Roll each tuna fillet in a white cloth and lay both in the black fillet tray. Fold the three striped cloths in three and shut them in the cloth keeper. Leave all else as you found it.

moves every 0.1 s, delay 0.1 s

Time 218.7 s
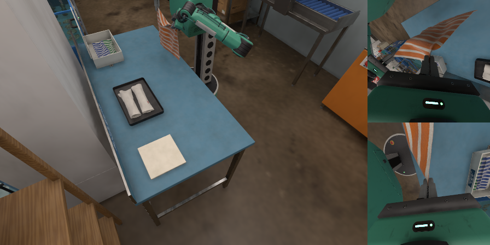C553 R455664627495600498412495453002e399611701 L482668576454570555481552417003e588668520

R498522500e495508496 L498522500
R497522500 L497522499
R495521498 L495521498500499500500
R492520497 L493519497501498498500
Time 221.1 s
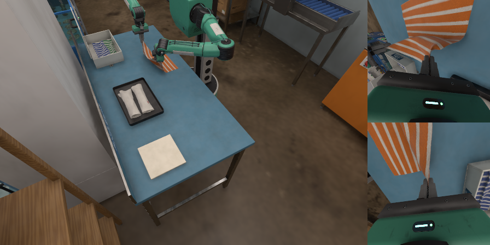C553 R420714609495600498412495453002e386641694 L450716558465577553516560422003e560665509

R484517493 L486516493501497497500
R485516493 L486515493501497497500
R485516492 L486514494501497496500
R485516493 L487514494501496496500
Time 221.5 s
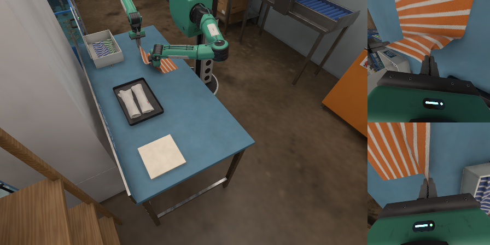C553 R413722605495600498412495453002e385647692 L443724555467579552522560423003e552666508

R486515494e500508494 L487513494501496496500
R487514493 L488513494501497496500
R487514493 L489513494501497496500
R487514494 L489512495501497496500e482501499
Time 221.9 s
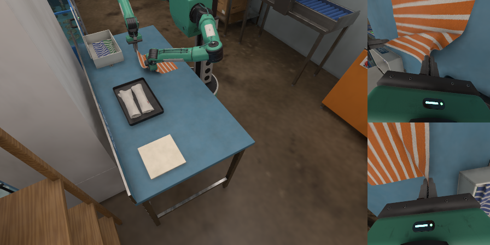C553 R406729601495600498412495453002e384651690 L438730552469580552530560426003e544667507

R488512495 L489510495501497496500e482498500
R489510495 L490509496500498497500
R489510495 L490508496500498498500
R489508495 L490507496
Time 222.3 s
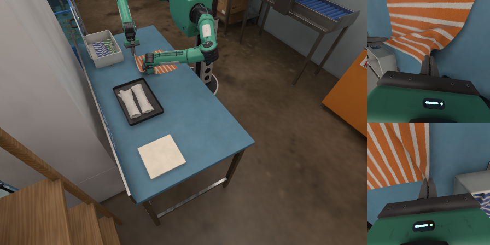C553 R401735599495600498412495453002e384655688 L433735549472581552536559428003e538667507

R491506496 L492506496
R494504498 L495504498
L497501499500499500500
R500500501
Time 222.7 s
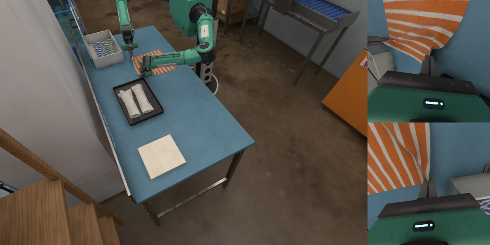C553 R397738597495600498412495453002e384657686 L429738547472581552538559428003e534669507

hold
hold
R500499501500500500510 L501499501500500500505
R500499501500500500506
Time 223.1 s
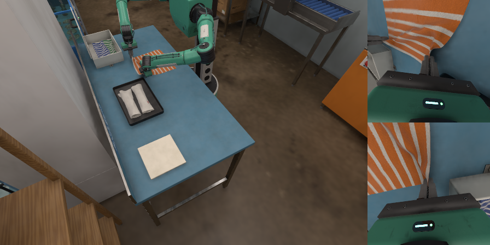C553 R396738596495600498412495453002e384657686 L429739547472581552538559429003e533669507

hold
hold
R500499501499500500507 L501498501500500500507
R499499500 L501498500
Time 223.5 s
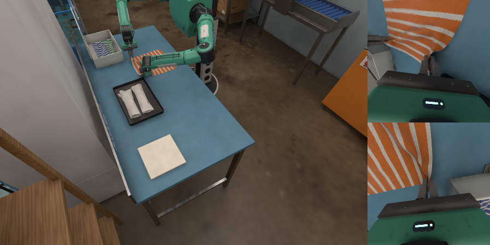C553 R396738596495600498412495453006e384657686 L429739547472581552538559429013e534669507

R499499500500500500510 L501498499499500500504
R499499500 L501498499
R498498500 L502498498
R498497500499500501500 L504497496500500499500
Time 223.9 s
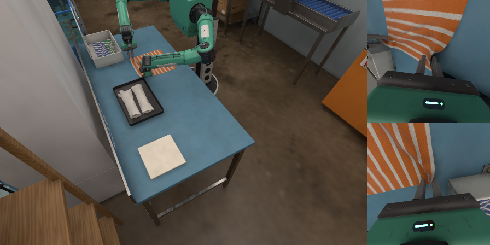C553 R396738596495600498412495453017e384658686 L429738546472581551538558428017e534668507

R497497499498500502504 L505497493499500499504
R497496499498500503500 L506496492498500499500
R497495499 L506495492498500499500
R497495499499500502500 L505495493498500499500
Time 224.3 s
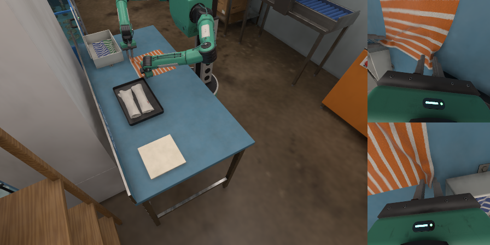C553 R394737595492600496412491453021e385657686 L431737543473582550539557428021e536668507

R498494499499500502504 L505495494498500499504
R500493500 L505493496497500498500
R501490501 L504490497497499497500
R502488502 L504488498497496496500e500491500
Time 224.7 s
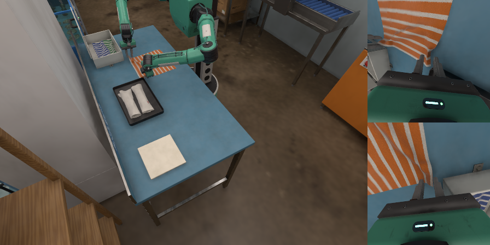C553 R394734594490599495412489453025e385655686 L433735540475585547541553426025e538667507

R503485502500500500503 L506486500497494495503e500488501
R504484502e501493502 L507484501496494494500
R504484503 L507483501496493493500e501493500
R503482502 L507483502497492493500e501494500
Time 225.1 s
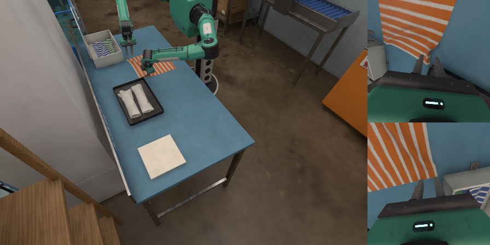C553 R395728595490599495412489453028e385653687 L435729539478589541551546427028e539662507

R505488503500500500503 L508488503497491493503e498492501
R506490503 L506488503497491493500
R507490504 L507488505497490493500
R510490505500500499500 L508489507497489494500
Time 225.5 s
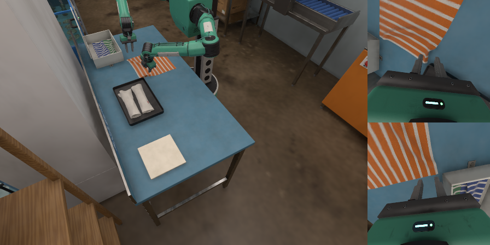C553 R397723596490599495412489453031e385649688 L438724540482592534565537433031e539659507

R512491506501500498503 L509490509497488493504
R514491507 L509490510497487493500
R515492507501500499500 L509491512497486493500
R516492507501500498500 L509491513497485493500
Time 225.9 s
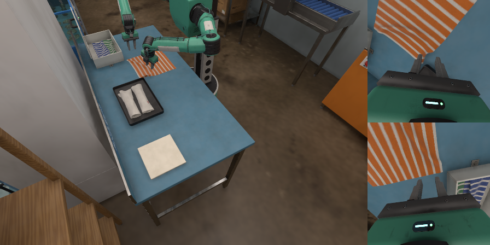C553 R402720598492600496412491453034e386647689 L442720543486595526579527446035e540656508

R518493508501500498503 L509492513497485493503
R518493508 L509493513497485494500
R518494508501500498500 L510494514497485494500e496490501
R517496508 L510495513497484494500
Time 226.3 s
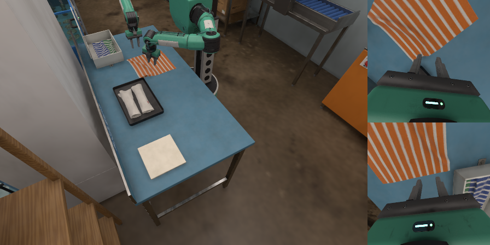C553 R410717600494600497412494453037e386645689 L446717548490598519592517464038e539653508

R516497508501500498503 L509496512498485495500
R515498507 L509498512498485496500
R515499507 L510499512498485496503
R516501507500500499500 L510501512498485496500
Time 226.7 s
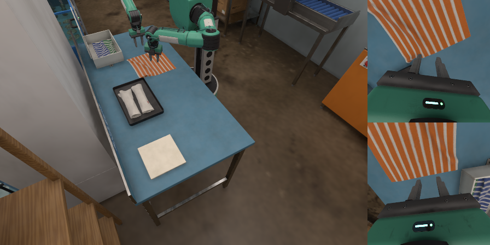C553 R416716603497600499412496453040e386644690 L450716553493599513599509486038e539650508

R517503508 L510503512498484496500
R518504508500500499500 L510505512497482497500e495495501
R518505508501500499500 L511506512497482497500e494493502
R517506508 L511507513497482497500e493496501
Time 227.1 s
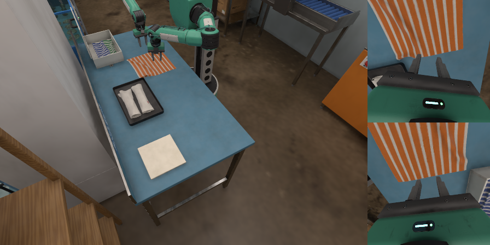C553 R424718606498600499412498453040e386644689 L454718558495600508599504511041e537648509

R516506508500500499503 L511507512497483497500
R515505507500500499500e501500497 L510507511497484497500
R514505507 L509506510498486497500
R512505506 L508506509498488497500
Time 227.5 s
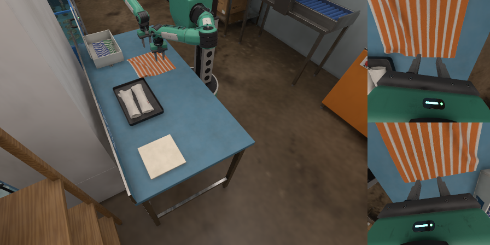C553 R431720608499600500412499453043e386644688 L459721562498600502594501535041e535647509

R509504504500500499500 L506504507498491498503
R507502503 L504503505499494499500
R504500503 L502501503499496500500
R502500502
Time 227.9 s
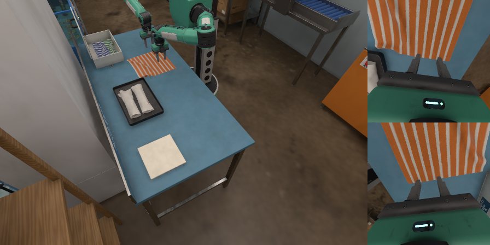C553 R434722610500600500412500453043e387645687 L461723564500600500588500547044e533647509

L501499502500500500500
hold
hold
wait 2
R501506501 L500506501
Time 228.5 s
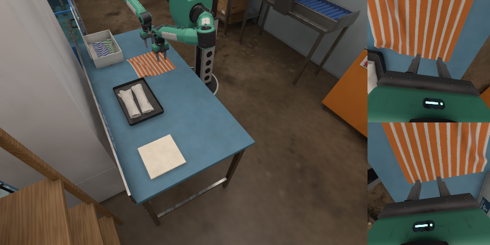C553 R434722610500600500412500453043e387645686 L461723564500600500588500547044e533647509

R501515501 L500515501
R500523501 L501523501e493507499
R500528501 L501528501e491508499
R501530502 L501529501
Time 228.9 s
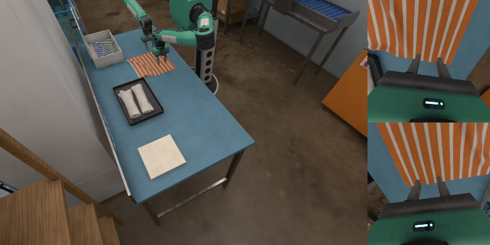C553 R434730610500600500412500453043e386648685 L461731564500600500588500547044e531649509

R501527502 L501528501
R501521502 L501522502
R501514502 L501514502
R501507501 L500506501
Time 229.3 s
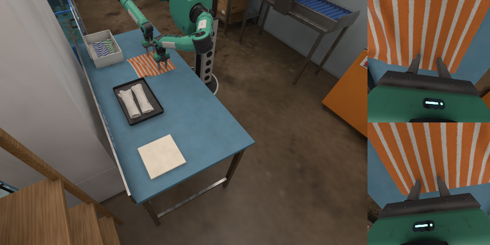C553 R434741610500600500412500453043e386655683 L461742564500600500588500547044e528654508

hold
L500501500500500500497
hold
hold
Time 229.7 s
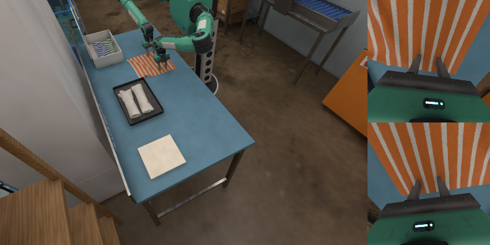C553 R434741610500600500412500453043e386656683 L461743564500600500588500547041e527654508

L501501501
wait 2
R500502501500500500495 L500501500500500500497
R500501500500500500490 L499500500500500500492
R499501500 L498500499
R498501500500500500497 L498500499499500500497
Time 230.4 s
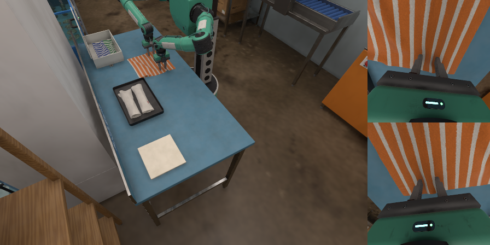C553 R434741610500600500412500453033e386656683 L461743564500600500588500547033e527654508

R498501500 L498500500
R498501500500500500495 L498500500500500500495
R498501500
R498501500500500500496 L499500500500500500496
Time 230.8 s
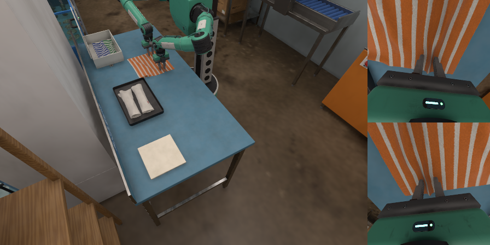C553 R434741609500600500412500453025e386656683 L460743564500600500588500547025e527654508

R498501500 L499500500
R498501500500500500495 L498500500500500500496
R498501500 L498500500
R498501500500500500496 L498500499500500500495
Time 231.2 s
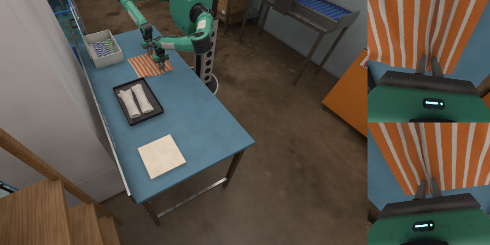C553 R433741609500600500412500453016e386656683 L460743563500600500588500547017e526654508

R498501500
R498501500500500500497 L499500500500500500497
R498501500 L498500500
R498501500500500500497 L498500500500500500497
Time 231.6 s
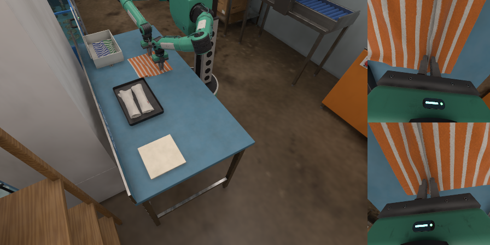C553 R432741608500600500412500453009e386656683 L459743563500600500588500547009e526654508

R498501500 L498500500
R498501500500500500495 L498500499
R498501500
R498501500 L499500500
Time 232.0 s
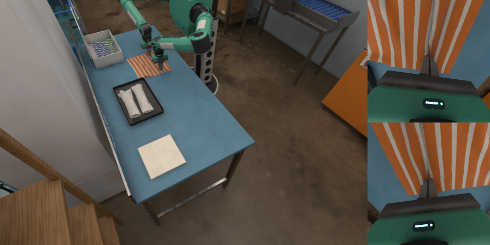C553 R431741608500600500412500453002e386656683 L458743563500600500588500547002e526654508

hold
hold
hold
R499496501 L499495500
R498490500 L498489500e500492501
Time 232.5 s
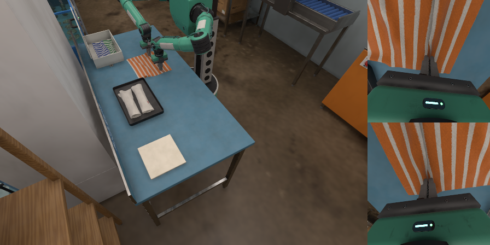C553 R431741608500600500412500453002e386656683 L458743562500600500588500547002e526654508

R498482500e501488502 L496481500
R497477501 L496476500
R497474501 L495473500
R496472499 L494471499
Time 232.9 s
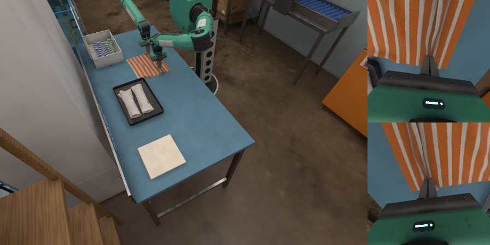C553 R430735607500600500412500453002e386652684 L456736562500600500588500547002e526650509

R495471499 L494470499
R494471500 L493470499
R492471502 L492470502
R490470505 L489470505e491484505
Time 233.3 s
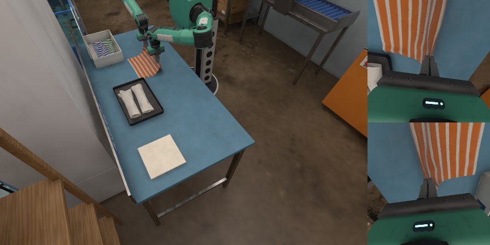C553 R427723607500600500412500453002e386646687 L453724561500600500588500547002e528646510

R485468509 L485468509
R482467513 L482466513
R479467516 L479466517
R477466518e499485527 L477466519
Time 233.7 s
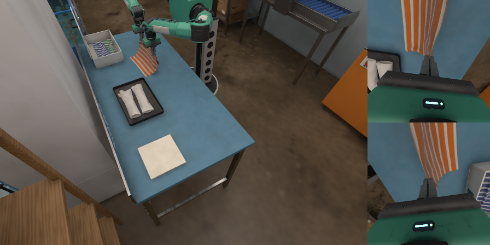C553 R421709610500600500412500453002e386640695 L447710564500600500588500547002e522639512

R475468518 L476468519
R475469519 L475469520e472480515
R474471520 L474470521e471481517
R472471522500500501500 L472471522e470483518
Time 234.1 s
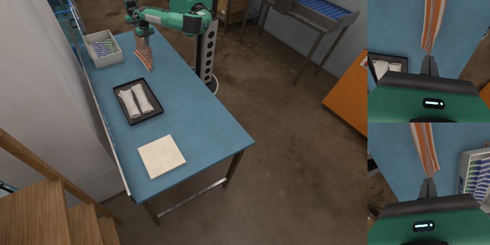C553 R411696618500600500412500453002e385634707 L436696572500600500588500547002e511631518

R470472524 L470472524e468484520
R468472526500500501500 L468472527499500501500e466484523
R466473527499500502500 L466472528499500502500e466486525
R465473528 L465474528e466487527
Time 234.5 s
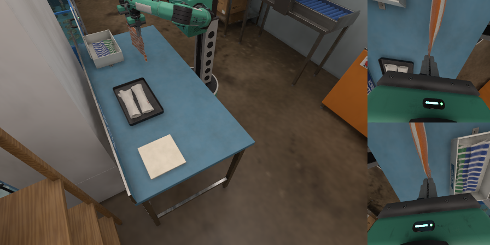C553 R398684628499600500412499453002e386632720 L423684582500600499588500547002e498623527

R465476527500500502500 L465476528500500502500e467489528
R464478526500500502500 L465479526499500502500e467491529
R465482523499500502500 L466482523499500502500e469494529
R466485520499500502500 L466485520499500502500e472497528
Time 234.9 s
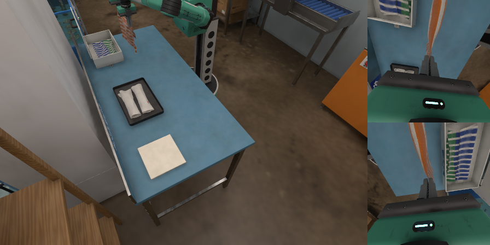C553 R382673640497600499412497453002e388631733 L407674594498600498588503547002e484617540

R465488516499500503500 L465488517499500503500e472500528
R463490513499500503500 L464491514499500503500e473502527
R461491512499501503500 L462492512499500503500e473504529
R460491511498500504500 L460493511498500504500e473505531
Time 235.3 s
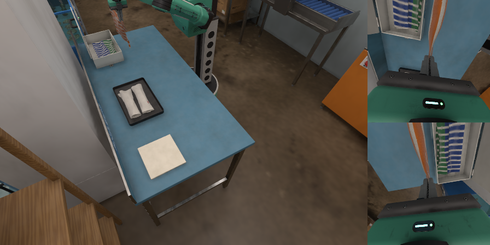C553 R366668647494600497412493453002e388632739 L392669602495600497588506547002e472616552

R462492509498500504500 L461493509498500504500e475506530
R465494507498500504500 L465494507498500504500e478507528
R470496503498500504500 L470496502498500504500e482509523
R476497499499500504500 L476498499498500504500e486508518
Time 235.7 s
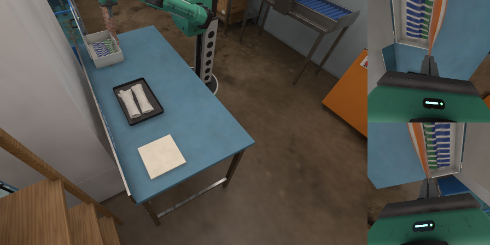C553 R349665652490599494412488453002e388633740 L374666606490599494588511547002e462618565

R482500496499500504500 L482501496499500504500e490507512
R487505494499500503500 L486505495499500504500
R489511494498500503500 L488511494498500504500
R489516495498500503500 L489516495498500503500
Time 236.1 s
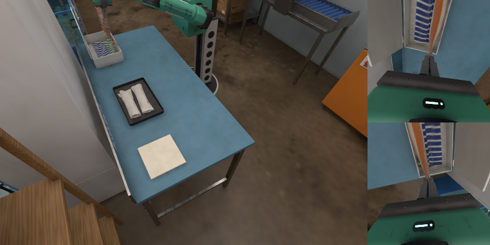C553 R340666651485599492413483454002e387634737 L365667605485599492587517546002e458621571

R490520496498500503500 L490520495499500503500
R491521496499500503500 L491521495499500503500
R493519495499500503500 L494520495499500502500
R495517496499500502500 L495517496499500502500e495508501
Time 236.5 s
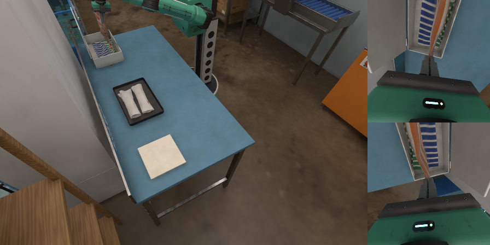C553 R335674650481598490414479454002e386638737 L360675603481598490586521546002e456625570

R497512498499500502500 L497513498499500502500
R499508499 L499508499
R501503499 L500504499
R501500499
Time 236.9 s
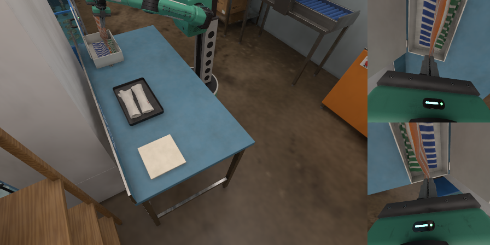C553 R332681649478597489414476454002e385641738 L358682602479597488586524545002e455627570

hold
L502498500
hold
hold
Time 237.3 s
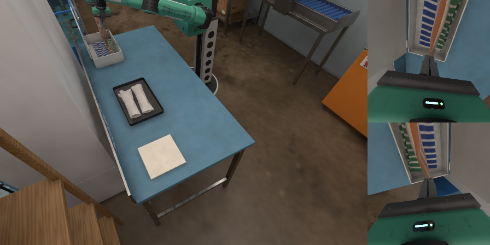C553 R332681648478597489414476454002e385641737 L357682602479597489586524546002e454628570

R502498498 L503499499
R503498497 L503499498
hold
hold
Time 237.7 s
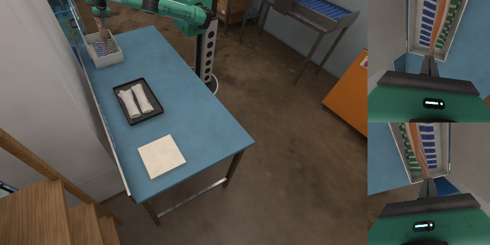C553 R332681648479597489414476454002e385641737 L358682602479597488586524545002e455628569

hold
hold
hold
hold
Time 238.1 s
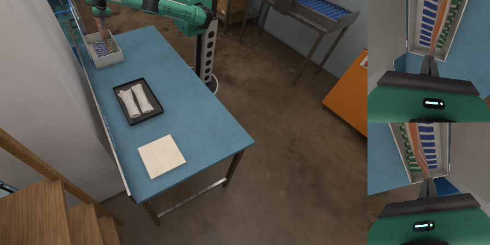C553 R332681648478597489414476454002e385641737 L358682602479597489586524545002e455628569

hold
hold
hold
R500501499499500501500 L501501499500500501500
R499505499 L500505498
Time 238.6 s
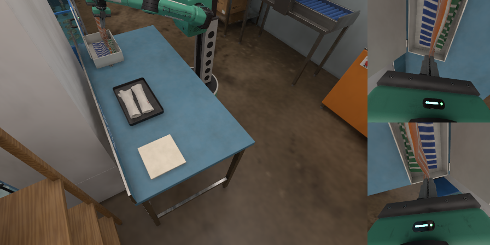C553 R332681648478597489414476454002e385641737 L358682602479597489586524545002e455628569

R498508498499500502500 L498508497499500502500
R497510497499500502500 L497510497498500502500
R497510497499500503500 L497511497498500503500
R496510497498500503500 L496511497499500503500
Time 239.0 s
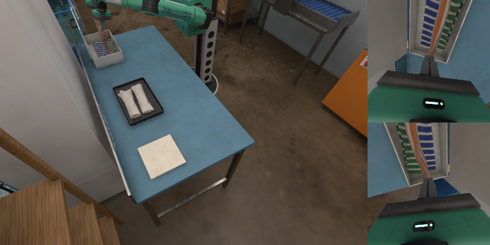C553 R331685647476596487415473455002e385643737 L356686601476596487585527545002e454629569

R495509496498500503500 L495509496499500503500
R494508496498500503500 L494508495498500503500
R493508495498500503500 L493508495498500503500
R492509495498500504500 L492508495498500504500
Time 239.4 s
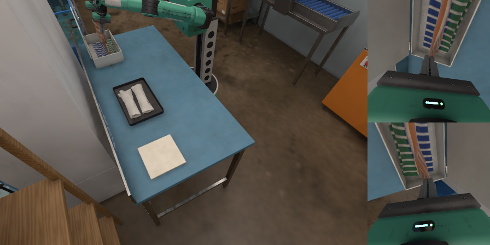C553 R328689645472595485416468456002e384645738 L353691599472595485584532544002e453631568

R491509494498500504500 L492509494498499504500e496506504
R491509494498500504500 L491510493498499504500e495507505
R490511493498500505500e498504493 L490511493498500504500e494510504
R489513492498500505500 L489514493498500505500e494512503
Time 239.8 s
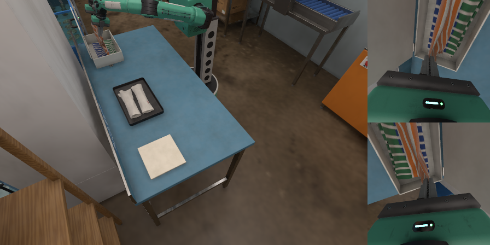C553 R323694643467593482418462457002e383647737 L348695597467593482582538544002e452633569

R488514491497500505500 L487515492497500506500e493513504
R487515491497500505500 L487515492497500505500e493514505
R486515492497500506500 L487515492497500505500e493514505
R487515493497500505500 L488516491498500505500e493515504
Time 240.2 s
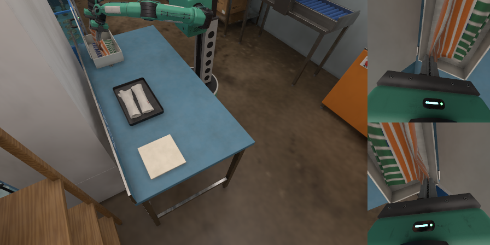C553 R317701639460589479421455458002e382650734 L342702594461589478579545542002e450638570

R488515492497500504500 L488516492498500504500
R488516492498500504500 L488516492498500504500
R488516492498500504500 L488517492498500504500
R488517492498500504500 L488517491498500504500
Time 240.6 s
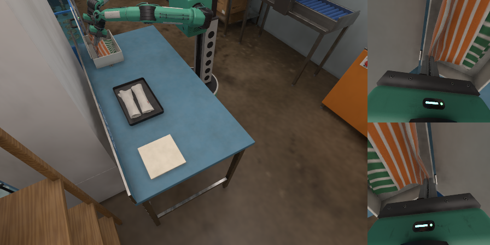C553 R311708636455586476424449460002e381654732 L336710590455586476576551540002e448643572

R488515493498500504500 L489516492498500503500
R490514494 L490514494499500503500
R493510495499500502500 L493510495499500502500
R496506496 L496505496499500502500
